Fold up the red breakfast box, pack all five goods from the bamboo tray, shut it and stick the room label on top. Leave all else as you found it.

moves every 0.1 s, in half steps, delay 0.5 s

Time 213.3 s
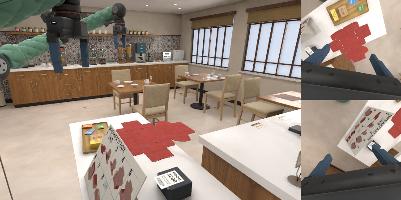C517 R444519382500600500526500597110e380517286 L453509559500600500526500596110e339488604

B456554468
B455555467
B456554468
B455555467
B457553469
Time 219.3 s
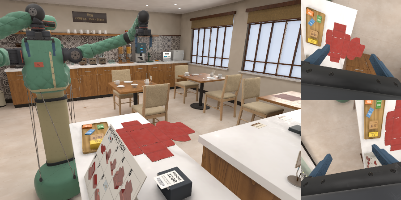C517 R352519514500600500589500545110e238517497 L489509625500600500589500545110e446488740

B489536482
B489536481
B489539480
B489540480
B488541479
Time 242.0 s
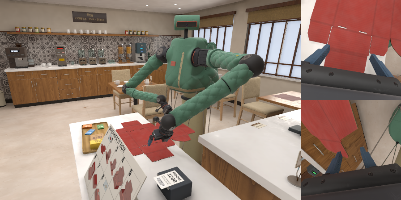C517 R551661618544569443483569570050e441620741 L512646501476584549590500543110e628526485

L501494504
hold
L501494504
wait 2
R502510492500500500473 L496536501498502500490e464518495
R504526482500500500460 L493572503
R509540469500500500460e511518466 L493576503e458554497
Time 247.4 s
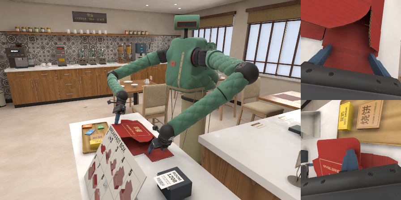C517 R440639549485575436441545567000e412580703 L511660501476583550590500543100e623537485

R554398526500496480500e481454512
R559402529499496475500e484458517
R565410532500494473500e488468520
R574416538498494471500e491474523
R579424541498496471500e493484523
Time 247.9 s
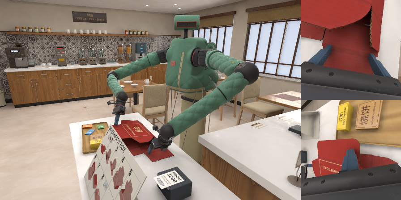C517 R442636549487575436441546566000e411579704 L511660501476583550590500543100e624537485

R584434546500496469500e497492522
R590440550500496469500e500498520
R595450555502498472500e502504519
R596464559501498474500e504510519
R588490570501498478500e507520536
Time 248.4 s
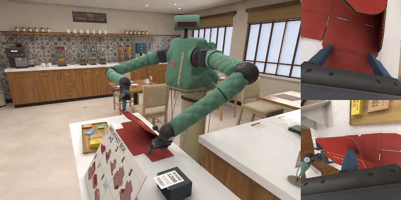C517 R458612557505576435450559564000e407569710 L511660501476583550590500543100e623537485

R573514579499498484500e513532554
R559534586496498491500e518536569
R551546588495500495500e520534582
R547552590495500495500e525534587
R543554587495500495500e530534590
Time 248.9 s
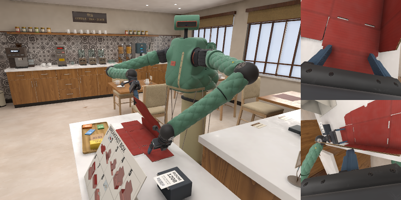C517 R481598570525572435465569563000e407569716 L511660501476583550590500543100e623537485

R535566577493500496500e532532589
R526580569493500496500
R512590552493498496500
R499598535495498497500e530524560
R493606525495500497500e527522545
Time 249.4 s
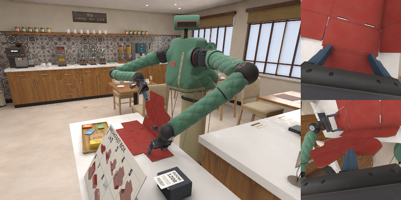C517 R496607592531567433471574561000e412577734 L511660501476583550590500543100e623537485

R489608522495500497500e525520536
R487604522494500499500e522520529
R488598520494500499500e520518523
R495564513e512512511
Re502504500
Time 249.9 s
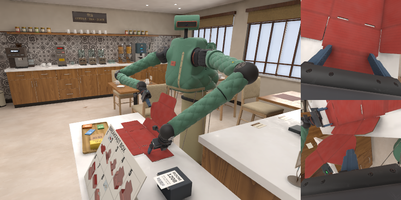C517 R501628608534562429473579556000e421586756 L511660501476583550590500543100e623537485

hold
R500498498
R501500496
R501516478
R501530457
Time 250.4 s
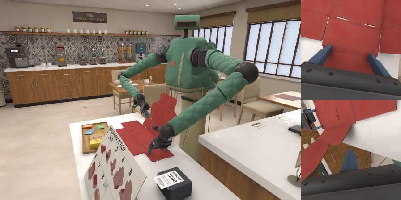C517 R498653613535558426475582552000e427591764 L511660501476583550590500543100e623537485

R497538444500502498500e496534440
R491530447502502498500
R476504458507502497500
R461476471511502496500
R457464471515504497500e460456455
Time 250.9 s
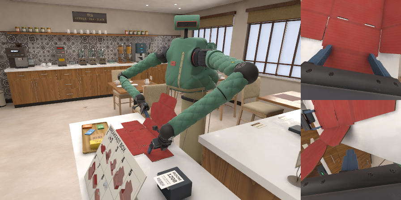C517 R498654611535558426475582552000e427592762 L511660501476583550590500543100e623537485

R458460465519504498500e460456449
R471462455521506496500e465466435
R480466449522506494500
R496474442522506494500
R507482440524506495500
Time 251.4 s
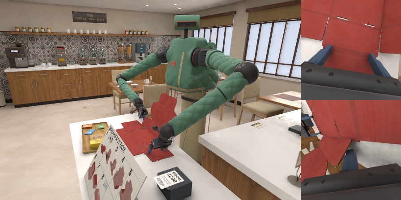C517 R493658599536560428478580556000e424594750 L511660501476583550590500543100e623537485

R523490441526506495500e491506398
R532498443526506495500e498510395
R542512454525508497500e505516401
R551520464525508497500
R552524478519506498500
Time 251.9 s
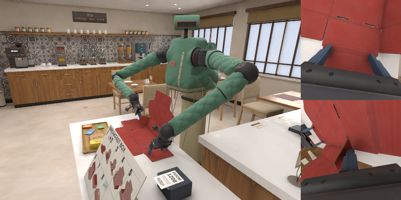C517 R486650588535571438484569570000e416587734 L511660501476583550590500543100e623537485

R541520490513502499500
R501502504
R465476513
R444458521e476458534
R444446523e475450533
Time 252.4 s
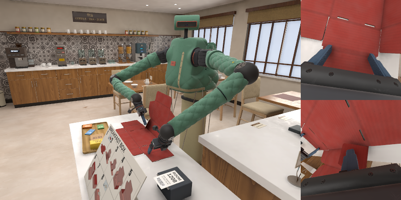C517 R494651574535582454491552585000e416590710 L511660501476583550590500543100e623537485

R451428508502504500500e476450517
R460416487504508499514e481454494
R471436463510516500513e490472461
R479470444514526501524e499490438
R485496436516532499500e506502424
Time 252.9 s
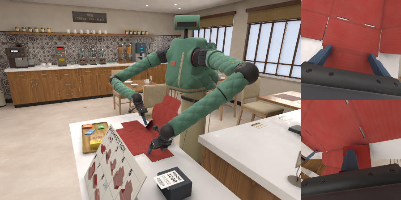C517 R493650575535584458492547588000e415588708 L511660501476583550590500543100e623537485

R489512438518534500520
R492518441518534502500
R492518441518534502511
R492518443516534501500
R490518441516534501511
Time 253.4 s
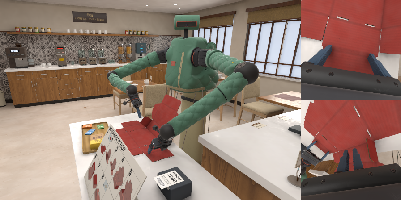C517 R483635570530586460503542591014e411579705 L511660501476583550590500543100e623537485

R492518443518534502500
R492518443518534502511e527504420
R491518445516532501500e527498422
R491518445516532501511e531502423
R492518443518534500500
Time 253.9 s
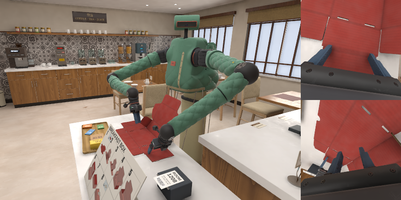C517 R480639554519592467531526591045e415582685 L511660501476583550590500543100e623537485

R494518443518534500511
R491516445516534501500
R492516443516534501510
R492516443518534502500
R494516443518532502511
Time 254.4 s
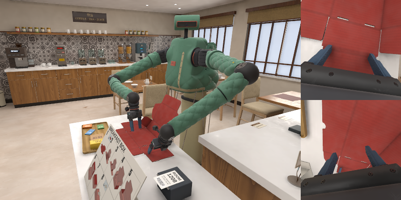C517 R477644538510597478557513581078e422583666 L511660501476583550590500543100e623537485

R494518443516532501500
R494516450514530501500
R496508471510520502500
R500500490
hold
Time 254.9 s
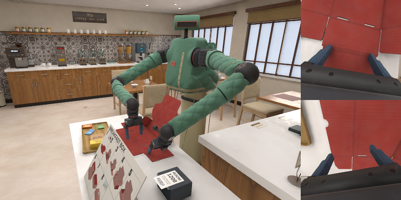C517 R475650523505600492579501561099e432584647 L511660501476583550590500543100e623537485

hold
R499518504
R499540504498498500500
R501546504
R503534505
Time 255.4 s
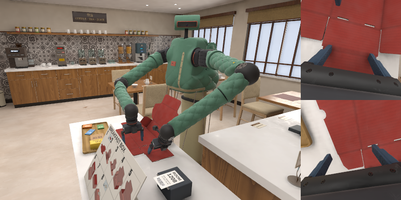C517 R474653512504600503590496543110e442583633 L511660501476583550590500543100e623536485

R511520508
R516506510
R514502509
R511500506
R511488508
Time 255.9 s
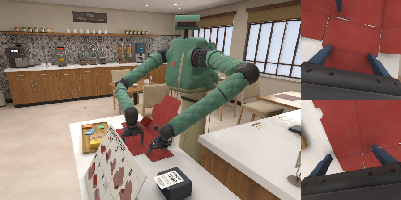C517 R474659513504600502590496544110e443586634 L511660501476583550590500543100e623536485

R511476508
R512464509501500496500e507506497
R516458510e514522501
R522456513e522538503
R530456514e528546504
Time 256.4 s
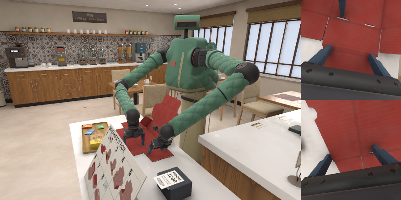C517 R476662514502600501590497544110e443587635 L511660501476583550591500543100e624536485

R534460515e534552503
R522466513e535548501
R494488501e526526493
R466508487e515502485
R459532481e514498482
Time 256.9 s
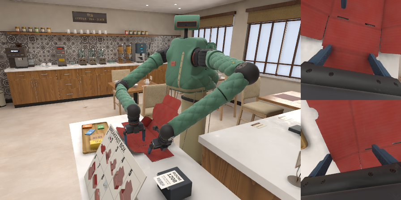C517 R477654515503600501590497543110e443590637 L511660501477583550591500542100e624536485

R468548487
R483554494
R492546498
R505528505
R512506509
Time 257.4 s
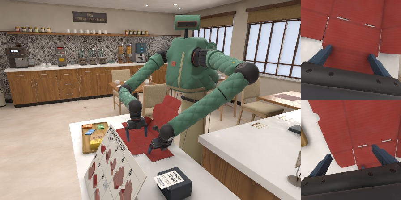C517 R479649516504600501590496544110e448599638 L511660501477583550591500542100e623536485

R514484509
R512466509
R518454510
R526452514
R527448518
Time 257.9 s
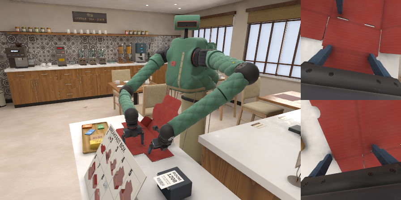C517 R475660514504600501590496544110e451601638 L511660501477583551591500542100e623536485

R530452523e502504500
R531458535e518534512
R533466548500500500493e534560524
R529478555e539568531
R523486554502500500469e535562530
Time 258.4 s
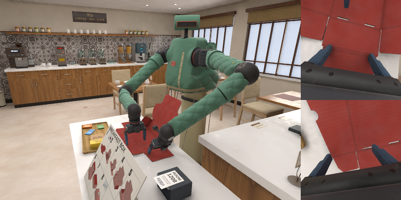C517 R479653516504600501590496544110e449600639 L511660501477583551591500542100e623536485

R512500550e520544529
R500510541500500500466e506526528
R492518537
R492524537500500500481
R501534535
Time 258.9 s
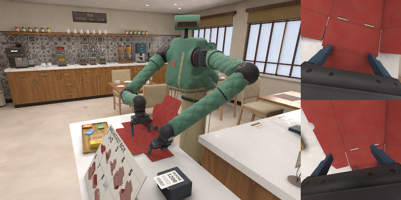C517 R487643525504600501590496544103e453610645 L511660501477583550591500542100e623536485

R512540531e512526523
R523544525e523532517
R527540518e527530510
R518524510
R503504505
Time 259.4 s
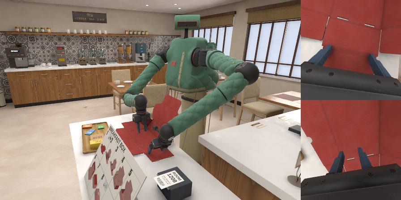C517 R487646536504600501590496543035e454618654 L511660501477583550591500542100e623536485

R480474500
R459450500
R445442501
R437448507
R431448524
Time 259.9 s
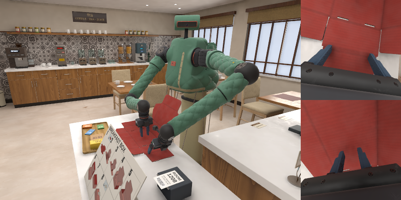C517 R492656541504600501590496543035e458625660 L511660501477583551591500542100e623537485

R430448540500498500493
R433456547499490504500
R440462544496480507500
R455476531496472509500
R468490518496466511495
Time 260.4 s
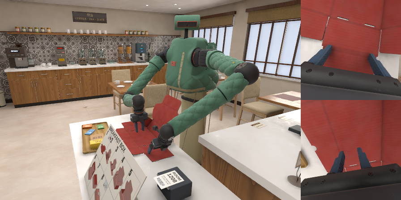C517 R482646541504600501590496543035e452620660 L511660501477583551591500542100e623537485

R471492510493462513500
R474492509493464513500
R475494511493464513500
R478492510493462513494
R479494512493464513500
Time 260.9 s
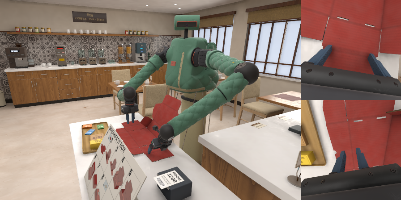C517 R466636551500600499584501554028e440614670 L511660501477583550591500542100e623537485

R479492512493464513500
R479496514493464513500
R479496514491462512494
R478500516491462512500
R478502518493464513500
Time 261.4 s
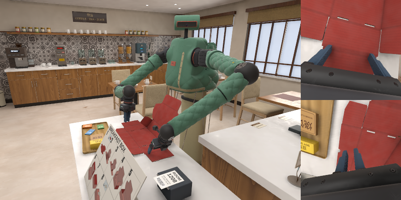C517 R459634553490599491560513579017e432607677 L511660501477583550591500542100e623537485

R477506520493464513500
R473508523493464513496
R472510525493464513500
R472516527493464513500
R469520530491464512500
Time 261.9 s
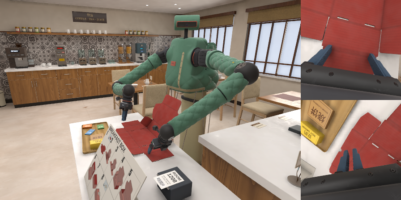C517 R453634556483596480529525593011e425601686 L511660501477583550591500542100e623537485

R466524534493464513495
R464528537493462513500
R464526533494466511500
R477518524494478507500
hold
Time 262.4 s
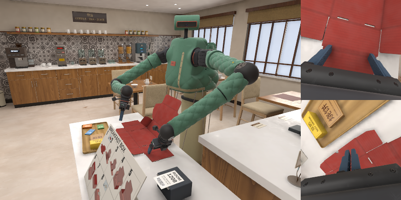C517 R447637562480593468494531595005e420597699 L511660501477583550591500542100e623537485

hold
hold
hold
hold
R500500500
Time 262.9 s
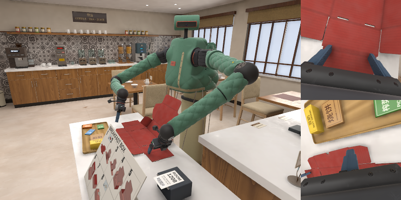C517 R438643570482588457464535587000e418593715 L511660501477583550591500542100e623537485

Re498494491
hold
hold
R500498500
R501498496500502498514
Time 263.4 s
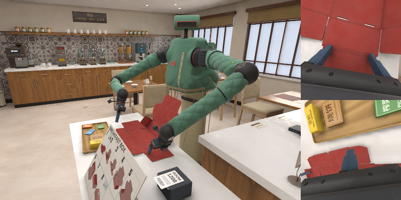C517 R438643570482588457464535586000e418593716 L511660501477583550591500542100e623537485

R512500482503514495510
R524504464506528491520
R531508451506534489500
R531508449507536487520
R530508453507536487500
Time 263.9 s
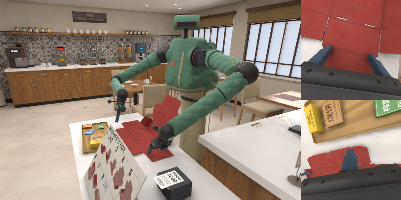C517 R438643570482588457464535586000e417592715 L511660501477583550591500542100e623537485

R532506454507536487510
R530506455506536489500e529522420
R530506453506536489510
R530506453506536489500
R532508454507536487510
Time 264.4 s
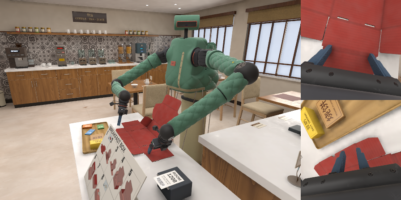C517 R444645559481592466491532594030e421599701 L511660501477583550591500542100e623537485

R532506454507536487500
R532506454507536487510
R532506454506536489500
R532506454506536489510
R532506454507534487500
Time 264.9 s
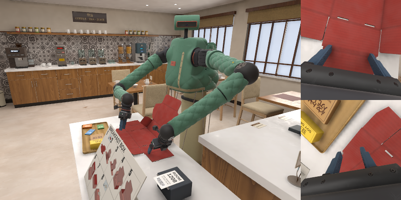C517 R452648546482596478525526593059e429605682 L511660501477583551591500542100e623537485

R532506454507536487510
R532506454506536489500
R533504452504536489510
R533504452504534489500
R533504452507536487510
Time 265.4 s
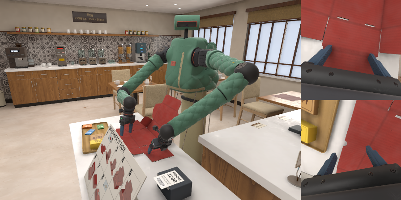C517 R461650534488599490556515581080e441610664 L511660501477583551591500542100e623537485

R535506452507536487500
R532506456506534489500
R520502474503520495500
hold
hold
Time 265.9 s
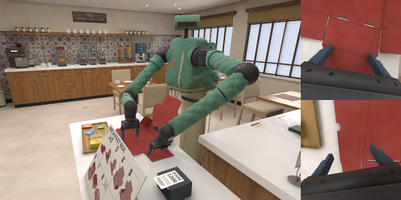C517 R469652521497600498580503559109e453613648 L511660501477583551591500542100e623536485

R499498504498500500500
R500502502
R502516502
R501532504
R503538505
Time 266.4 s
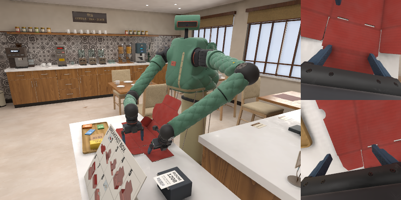C517 R474653513504600502590496543110e462612637 L511660501477583551591500542100e623536485

R503532505
R509518506
R512504509
R511484508
R511470508500502498500
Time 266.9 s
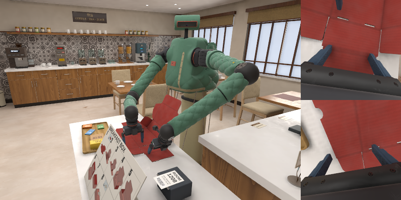C517 R474658513504600502590496543110e463614638 L511660501477583550591500542100e623536485

R514462509
R520458512
R527452516
R533452519
R537456528
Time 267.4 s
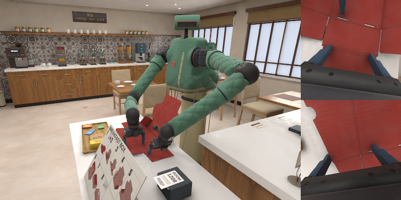C517 R476659514503600501590496543110e464616639 L511660501477583551591500542100e623536485

R535462536
R533470546
R530478551500500498484
R521488554502500498500
R516496550502500498460
